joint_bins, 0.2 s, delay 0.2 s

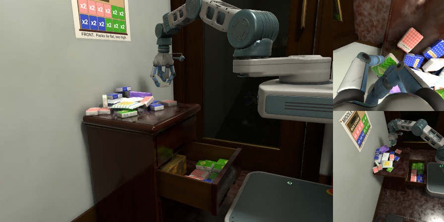R joints -30 57 57 52 1 64 -87, 700 -175 663, 12 -7 -99, 52 85 0, 37, tips 0 -28 158, -23 0 97, 0 28 158, 15 0 129. Torso joints 354. Base. Camera 45 853 793, 52 -83 -23, -85 -52 -4

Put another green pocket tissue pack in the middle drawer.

98 165 107 167 122 110 113 53 128 128 128 128 128 128 128 128 128 128 128 128 128 128 128 128
